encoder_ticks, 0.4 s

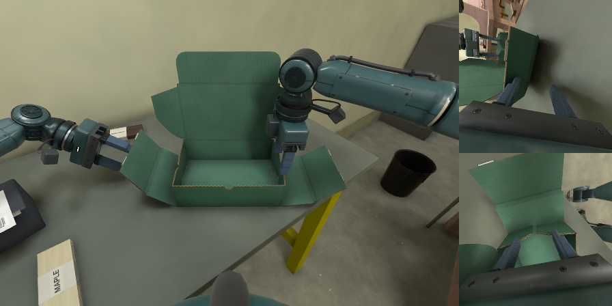R joints 89 31 -86 91 89 -93 -31, 491 -122 81, 0 0 -100, -100 -1 0, 64. L joints 62 58 -68 76 135 -74 5, 502 244 63, 0 -85 -53, -1 53 -85, 60. Torso joints 362. Base. Head 0 42. Camera 110 0 438, 75 0 -67, 0 -100 0
3056,2402,1066,3086,3061,993,1701,64,2759,2710,1279,2914,3580,1201,2103,60,362,0,0,2048,2049,2525

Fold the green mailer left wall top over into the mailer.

3042,2400,1056,3076,3048,1008,1694,64,2760,2704,1279,2909,3578,1200,2106,60,361,0,0,2048,2049,2525
